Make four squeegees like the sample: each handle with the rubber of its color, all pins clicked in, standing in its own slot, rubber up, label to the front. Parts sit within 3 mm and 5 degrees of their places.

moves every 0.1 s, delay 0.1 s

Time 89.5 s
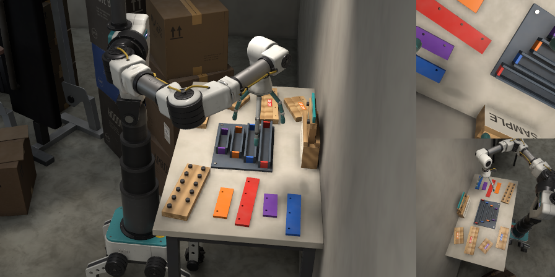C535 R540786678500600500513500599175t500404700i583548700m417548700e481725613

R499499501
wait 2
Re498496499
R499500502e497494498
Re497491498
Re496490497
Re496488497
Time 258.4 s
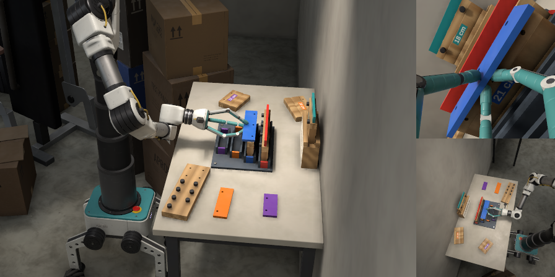C535 R532819729599512488488599501012t500487700i511506699m490506700e431767666

Ri496497500m504497500
Ri496497500m504497500
Ri496497500m505497500
Ri495497500m505496500
Rt500501500i498498499m503498499
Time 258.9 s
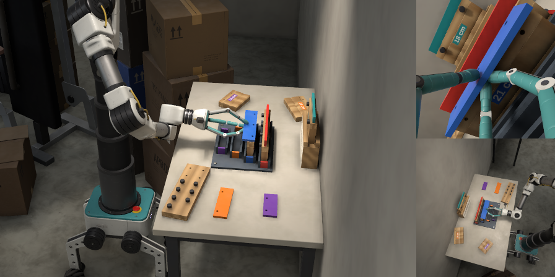C535 R532819729599512488488599501007t500484700i506504700m495504701e430767666

Rt500506498i493496496m507495496
Rt500510497i488493494m512493494
Rt500510496i488493494m512492493
R499498501t500510497m512492494
R499496501
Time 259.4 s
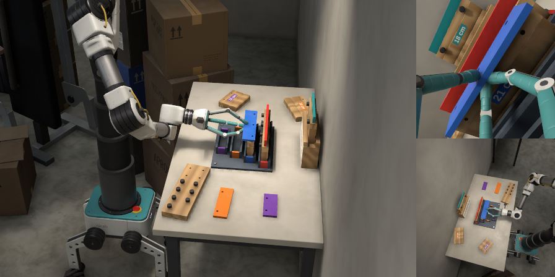C535 R532819729599512488488599501004t500486699i505503699m496503699e430767666

R499493501500500501500
R500487501501500507500
R501480500501500514500
R503471500502500524500
R503466500503500533500e509460474
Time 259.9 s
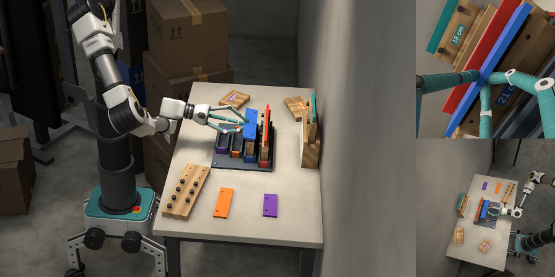C535 R533815728596525488475597503004t500486699i505503699m496503699e430762662

R504464501504500539500e519454477
R504466502504499541500e527451483
R505471502504500542500e533454492
R506477503502500542500e539459502
R508482503501501542500e546462512
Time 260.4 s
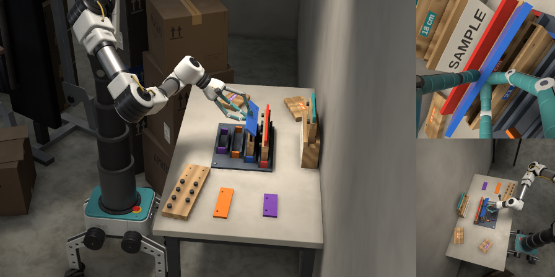C535 R535806728568572490428569508004t500486699i505503699m496503699e441744657

R510487504499501542500e551466522
R511491504498502540500
R509494504498501533500
R505496504498501524500
R502497503
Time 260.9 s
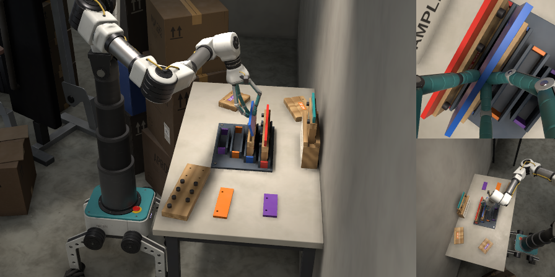C535 R537805728525596488404526509004t500486699i505503699m496503699e460734667

hold
hold
R499498501500500501500
hold
hold
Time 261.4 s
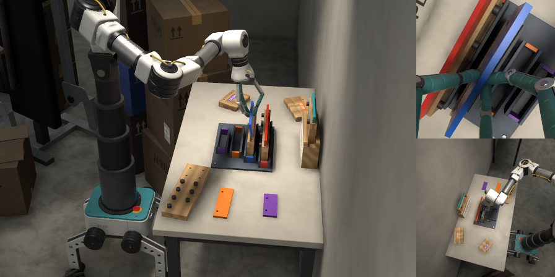C535 R536804728519597487403520509004t500486699i505503699m496503699e462733668

hold
R498503501500500498500
R497506502
R498508501
R499506501500501502500
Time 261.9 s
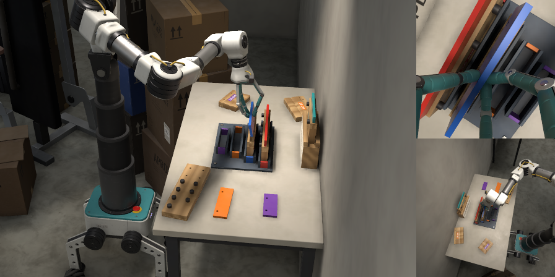C535 R536806728521597487403522509004t500486699i505503699m496503699e462733668

R500503501500501504500
R500501501500501506500
R501499502500501507500
R501499501501501508500
R501498501501501508500
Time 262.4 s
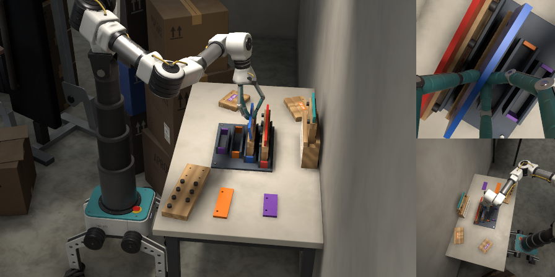C535 R536808728512598488402514510004t500486699i505503699m496503699e464733671

R502498502501501509500
R505498502501501509500
R507500502501501508500
R505500502500500506500
R502500502500500503500
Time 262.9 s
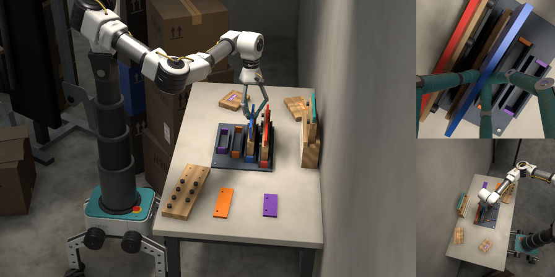C535 R537808728501599489401503512004t500486699i505503699m496503699e467732675

hold
R499498501
hold
hold
R499501502
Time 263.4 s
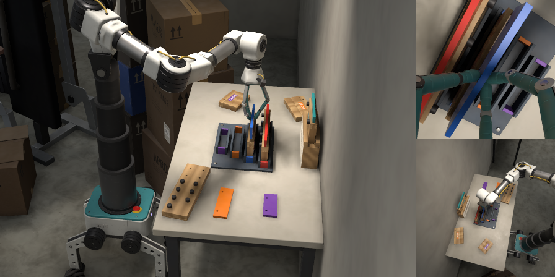C535 R538808728500599489401501512004t500486699i505503699m496503699e469732676

R499503503
R499504505
R500502506
R499502505502500500500
R499503502505500499500
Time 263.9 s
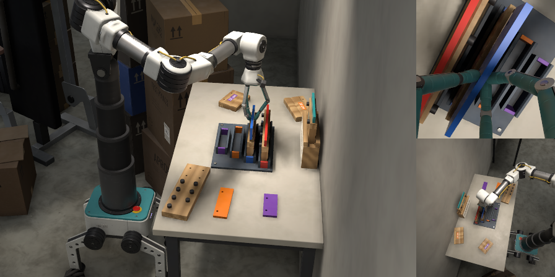C535 R538809730500599489401501512004t500486699i505503699m496503699e469733677

R499504499507500499500
R499505497508500499500
R499504498507500499500
R498504497506500499500
R498505498
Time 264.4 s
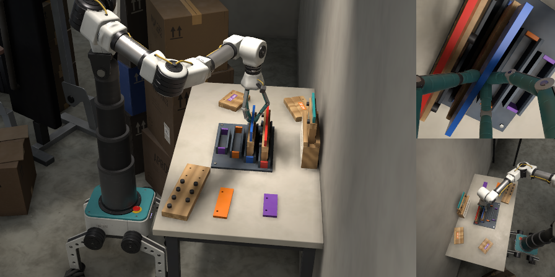C535 R538812729501600499401501512004t500486699i505503699m496503699e466734674

R498505499501500500500
R499504500
R500504500
R499503500
hold
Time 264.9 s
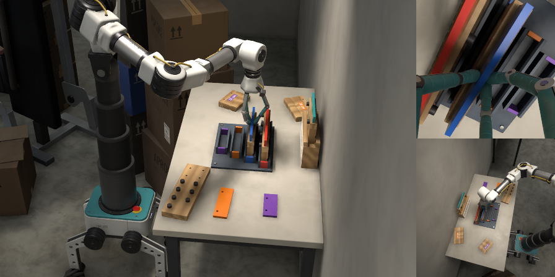C535 R538814729501600500401501512004t500486699i505503699m496503699e464736673

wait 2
R499499501t500505499i494497498m506496498
Rt500501500i500500501m500500501
R499498501t500499500i501501500m499501500
R499497501t500498500i501501500m499501500
R499495501i502501499m498501499
R498491501t500498500i503501500
R493486500t500494500i509505500m491505500
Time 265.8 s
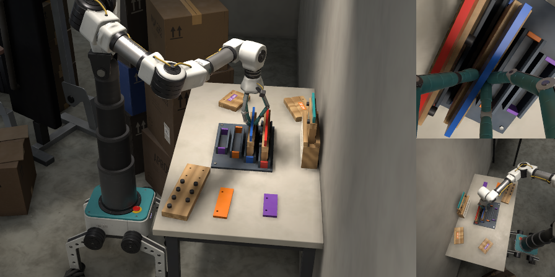C535 R538814729501600500401501512009t500483699i506505699m494504700e464736673

R487481497i509505500m490505500
R477481487t500497500
R467483475t500501500i503501500
R459490460t500503500
R455497448t500503500e453488454
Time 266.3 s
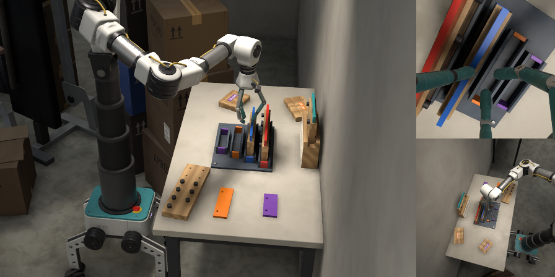C535 R532808725501600500401501512027t500478699i516510699m484510699e460733666

R453502440500500501500
R452505436
R452506435
R453506435
R454510437
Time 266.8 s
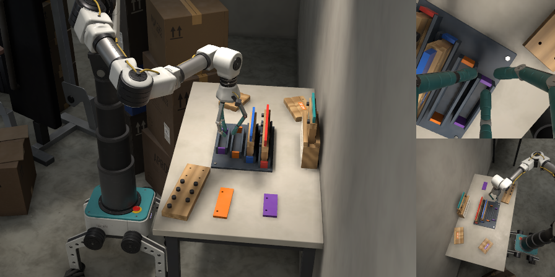C535 R511809698501600500401501512025t500481699i516509699m483510699e433727645

R455515438
R457524442
R460532445
R465537452
R470537459
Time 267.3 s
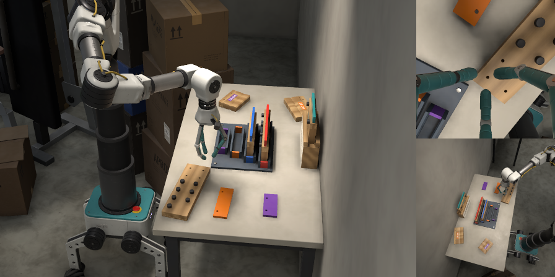C535 R495817676501600501401500512025t500481699i516509699m483510699e414723638

R478529470499500500500
R484520481
R491510490
hold
hold
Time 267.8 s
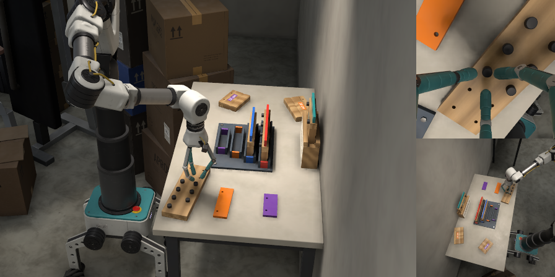C535 R486828664500600500401500512025t500481699i516509699m483510699e405721636

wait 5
R500499502
hold
hold
hold
R499502502
R499506502
R498512501
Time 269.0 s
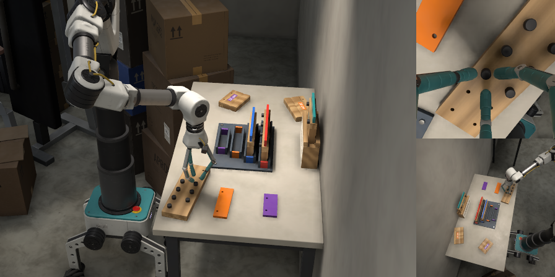C535 R486829663500600500401500512025t500481699i516509699m483510699e406722636

R499516501
R499515501
R499511501
R499506501
hold
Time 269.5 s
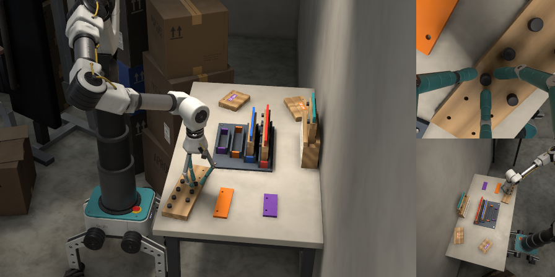C535 R486835663500600500401500512025t500481699i516509699m483510699e407724637

hold
hold
hold
Rt500505500i497498500m504498500
hold
Rt500505500i497498500m504498500
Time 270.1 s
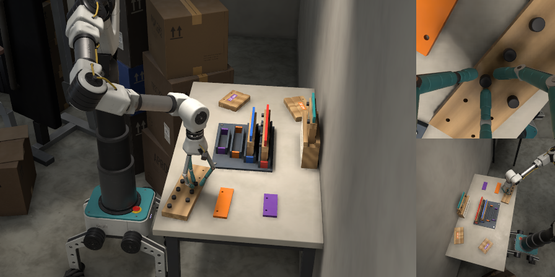C535 R486836663500600500401500512019t500485699i514508699m486508699e407724637

Rt500505500i497498500m504497500
Rt500505500i497498500m504497500
Rt500505500i497498501m504497500
Rt500502499i499500500m502499499
Rt500506497i492496497m508495496
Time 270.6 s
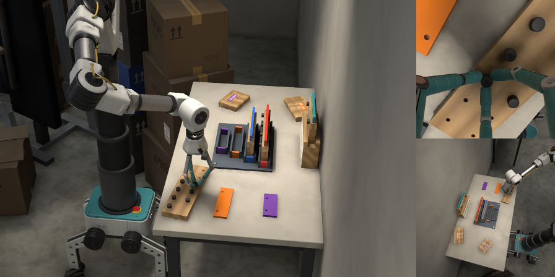C535 R486835663500600500401500512013t500489700i512507700m489507700e407724637

Rt500511495i486492493m515491493
Rt500514495i483490492m518489492
R499497501
R499495501t500508497i489494496m512492495
R499489502
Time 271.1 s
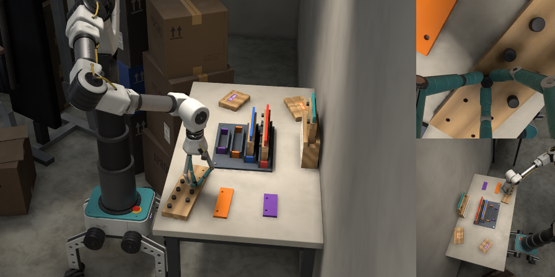C535 R486835663500600500401500512010t500490699i511506699m489506699e407724637

R500481504500499498500
R501474509500500494500
R503469517499500487500
R506469529497500479500
R509473539496500471500
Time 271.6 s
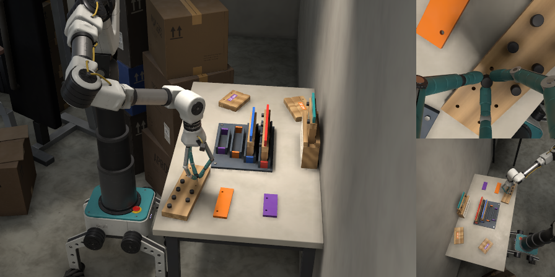C535 R488827666509600499401509512011t500490699i511506699m489506699e403721636

R511478547496500466500t500510497i487493495m515492494
R513483550497499464500t500511496i485492494m517491493
R514488551498499464500t500512496i484491493m518491493
R516492551498499464500m518490493
R519497551498499463500e509536508
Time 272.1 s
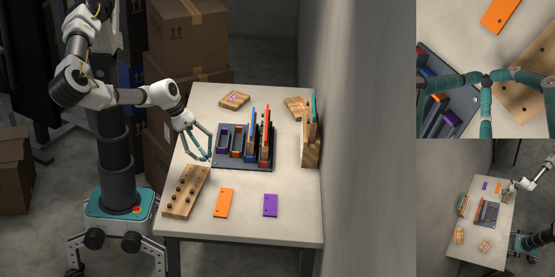C535 R496819683552585492416553510010t500490698i511506699m490507699e395720635

R523500551497499461500i483491493e516549513
R528505553496498459500
R532508554496498457500
R534511550496499459500
R534511542497499463500
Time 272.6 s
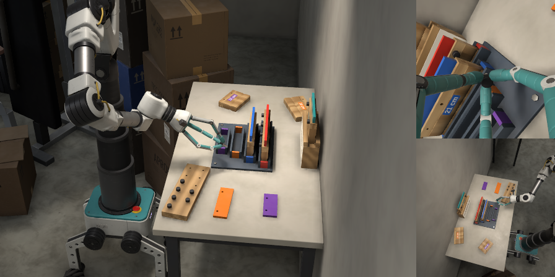C535 R510818702589545489455589505010t500490698i511506699m490506699e403742642

R531510529498499471500t500509497i485493494m515492494
R528509517498499479500t500507498i488495495m512493495
R522507507498499487500
R516505503499499492500
Ri488495496
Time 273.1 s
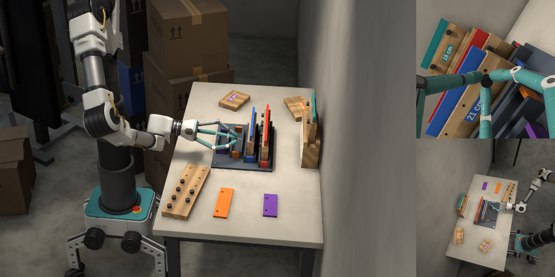C535 R523821711599512489488599501011t500490699i511506699m489506699e411763656

hold
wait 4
R499499500
hold
hold
hold
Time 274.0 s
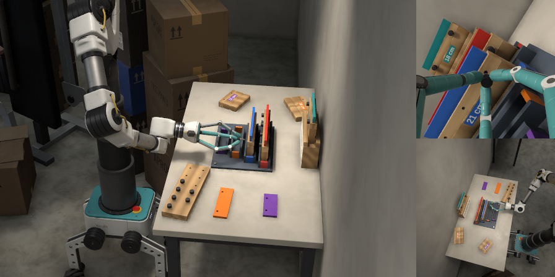C535 R525821711599510489490600501011t500490699i511506699m490506699e413764657

R502499501500501500500
R505498501
R507498501
R507499501
R507500501
R508500500e507498501
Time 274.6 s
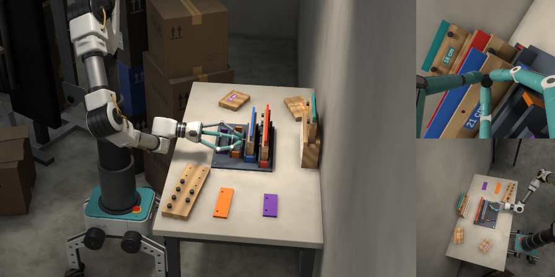C535 R527821711599510488490600501011t500490699i511506699m490506699e414765658

R510499500
R511499500
R508499500
hold
hold
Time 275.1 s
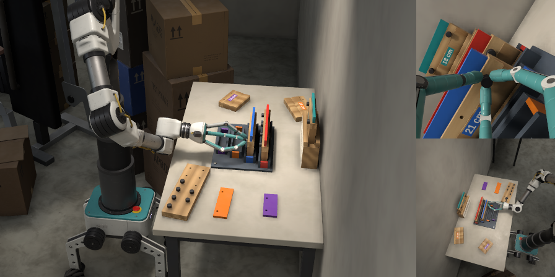C535 R531821710599510488490599501011t500490699i511506699m489506699e416765659

hold
Rt500506498i491496496m510495496
Rt500502500i497499499m503498499
Rt500499500i501500500m499500500
Rt500499500i501501500m499500500
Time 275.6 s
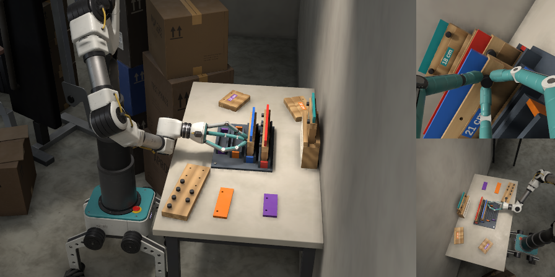C535 R531821710599510488490599502012t500489699i511507699m489507699e416765659

Rt500498500i502501500m499501500
Rt500498500i502501500m498501500
Rt500494500i504502500m496502500
hold
Rt500496500
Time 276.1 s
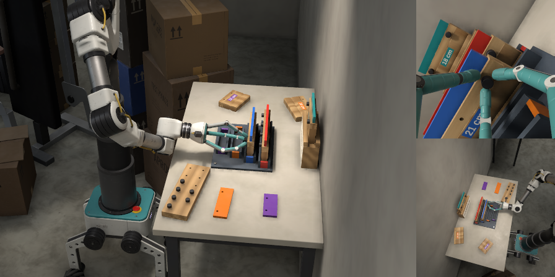C535 R531821710599510488490599502021t500484699i515509699m485509700e416765658

Ri501500501
R498499501t500499501
R494499502
R490500502t500499500
R486500502
R485500504
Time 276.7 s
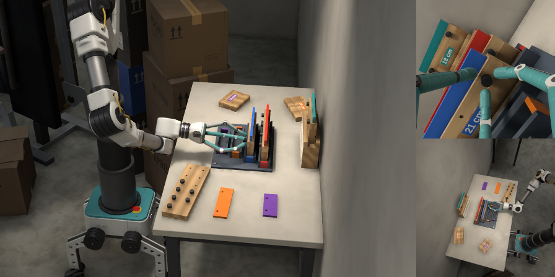C535 R529822710599510488490599502026t500481700i517509700m483510700e416765658

R490496510
R497493516
R503492515
R506494509
R509496503
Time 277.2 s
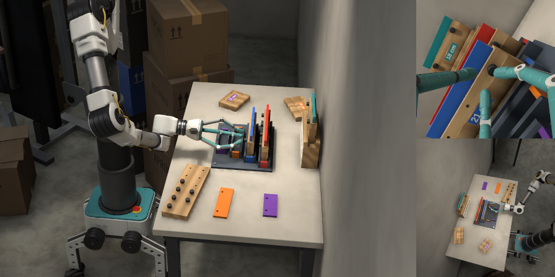C535 R527820715599510488490599502026t500480699i517509700m483510700e415766659

R511497500
R514497500
R516497500
R515498500i500501500
R515497500i500502501
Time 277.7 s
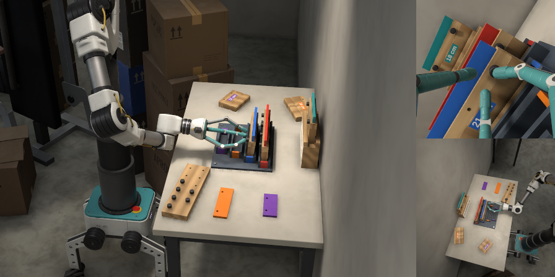C535 R531820714599510488490599501025t500480699i516508698m483509700e417766660

R514497500
Ri501503504
R512497501i502504505
hold
Ri503504506
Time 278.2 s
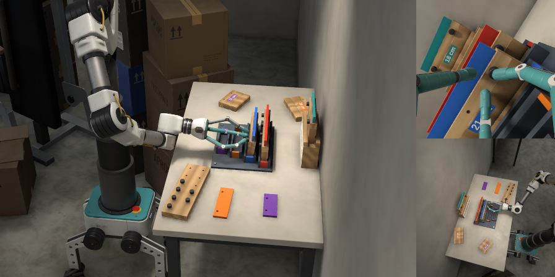C535 R532820714599511487489599501025t500480699i515508696m483509700e417767660

hold
R511498501i503505507
R509498501i504505507
R505497502500499499500i504506506
R500497502500499500500
R491494501500499505500i504506504e495488488
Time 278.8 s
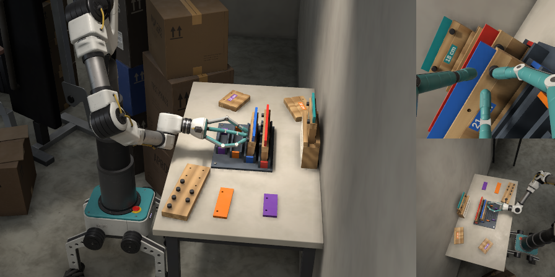C535 R531819714599511487489599501025t500480699i516509700m483509700e417767660

R480491499501499511500
R471487494502499521500
R464484489504500530500i499498498
R465482484504500537500i497496497
R469485480505500541500i498496497
